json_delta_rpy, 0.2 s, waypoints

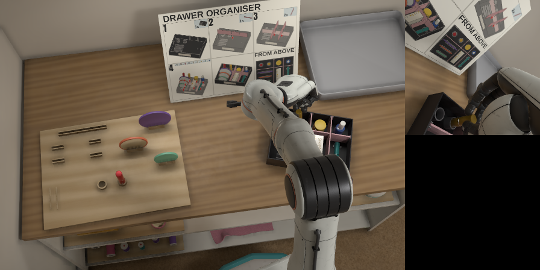R 553 -264 90, -33 -32 -89, 71 -71 -1, 9, tips 23 54 173, 31 84 174, 6 84 175, -14 57 94, -30 56 85. Base. Camera 55 246 1391, 38 -15 -91, -39 -92 -1

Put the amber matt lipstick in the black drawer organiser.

{"arm": {"position": {"x": -3.3, "y": -4.3, "z": -1.6}, "rotation": {"roll": 2.9, "pitch": -3.3, "yaw": -0.1}, "grip": 0.00, "thumb": {"thumb_x": 0.9, "thumb_y": 8.6, "thumb_z": -2.6}, "index": {"index_x": -0.5, "index_y": -4.7, "index_z": -1.7}, "middle": {"middle_x": 0.3, "middle_y": -3.9, "middle_z": -1.6}, "ring": {"ring_x": -0.3, "ring_y": -0.3, "ring_z": 0.1}, "little": {"little_x": 0.5, "little_y": -0.1, "little_z": 0.0}}, "base": {"forward": 0.1, "left": -0.2, "turn_left": 0.0}}
